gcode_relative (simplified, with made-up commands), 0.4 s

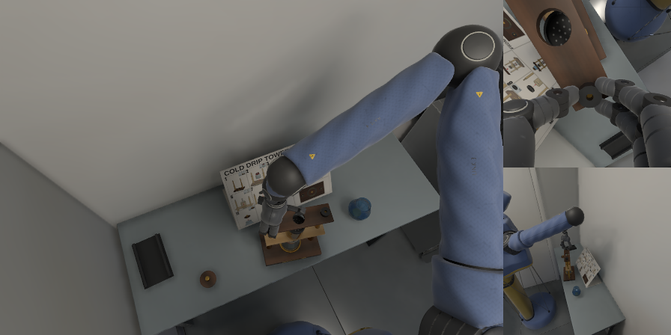R 554 -138 355, -1 1 -100, -60 80 1, 17, tips 0 -20 175, 15 19 177, -15 21 177. Base. Camera 322 87 1342, 39 -25 -89, -56 -83 -1

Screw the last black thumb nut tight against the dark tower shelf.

G91 G1 X0.2 Y-0.5 Z1.5 A0.0 B0.0 C0.0 S25.5
M100 (thumb) 0.0 -24.5 8.5
M100 (index) 0.0 18.6 6.2
M100 (middle) 0.0 21.3 5.7
